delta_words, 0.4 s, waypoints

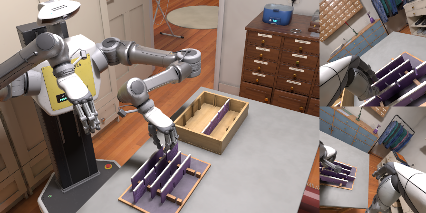R -252 584 831, 0 100 0, 60 0 -80, 104, tips 9 -10 133, 25 112 135, 7 113 135, -11 113 131. L -15 766 895, 6 100 -3, -85 7 53, 13, tips 16 -36 134, 25 -66 136, 7 -65 135, -11 -66 131. Base. Camera 893, -2 55 83, 100 3 0

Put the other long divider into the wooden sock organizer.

R left 1 tipaway 0 L left 26 down 19 near 28 tipaway 0 open 1t500500500i501500500m500500500r500500500 B500500500
